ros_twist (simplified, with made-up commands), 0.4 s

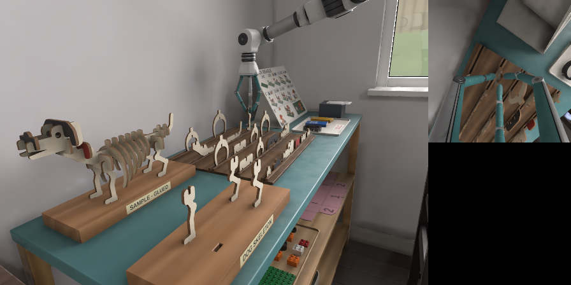R 382 -782 108, 0 0 -100, -88 48 0, 22, tips 0 -17 199, 15 8 199, -15 9 200. Base. Camera 471 459 342, 6 -95 -29, -100 -4 -5

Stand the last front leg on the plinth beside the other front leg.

twist: {linear: {x: 0.000, y: 0.000, z: -0.002}, angular: {x: 0.00, y: 0.00, z: 0.00}}
gripper: {position: 0.022}
thumb: {thumb_x: 0.000, thumb_y: 0.000, thumb_z: 0.000}
index: {index_x: 0.000, index_y: 0.000, index_z: 0.000}
middle: {middle_x: 0.000, middle_y: 0.000, middle_z: 0.000}
cmd_vel: {linear: {x: 0.000, y: 0.000}, angular: {z: 0.000}}
